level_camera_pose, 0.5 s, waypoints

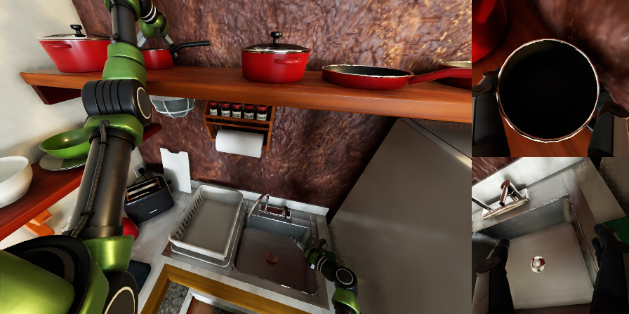R 357 830 372, 13 67 73, 90 24 -38, 126, tips 0 -75 146, 12 74 147, -12 74 147. L -322 50 755, -37 77 52, 81 -1 59, 126, tips 0 77 144, 12 -73 146, -12 -73 146. Camera 1069, 0 60 80, 100 0 0
R589707343513567573590524462126t500500500i500500500m500500500 L420513439463577552581499559126t500500500i500500500m500500500

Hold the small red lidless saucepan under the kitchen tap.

L419513439463577552581499559069t500457507i500530506m500527506
